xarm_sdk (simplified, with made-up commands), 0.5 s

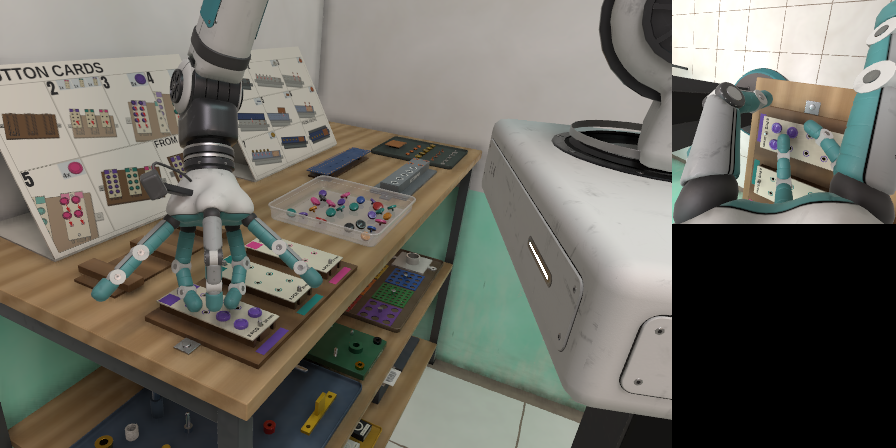R 446 -58 68, -20 50 -84, 32 -78 -54, 55, tips 0 -35 146, 113 -37 129, 21 29 147, -21 28 147, -113 -37 129. Base. Camera 264 410 393, 9 -91 -41, -99 -13 8
arm.set_servo_cartesian([445.6, -57.5, 68.3, -147.2, -0.4, 22.4])
arm.set_gripper_position(294)
arm.move_thumb(0.0, -35.3, 146.4)
arm.move_index(112.8, -36.6, 129.2)
arm.move_middle(20.6, 29.0, 146.9)
arm.move_ring(-21.1, 28.2, 146.6)
arm.move_little(-112.9, -36.8, 129.1)
base.move(0.0, 0.0, 0.0)

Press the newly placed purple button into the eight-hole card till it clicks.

arm.set_servo_cartesian([451.8, -51.0, 64.5, -156.0, -0.4, 22.5])
arm.set_gripper_position(291)
arm.move_index(112.9, -36.6, 129.5)
arm.move_middle(20.3, 28.9, 146.8)
arm.move_ring(-21.1, 28.1, 146.7)
arm.move_little(-112.9, -36.7, 129.2)
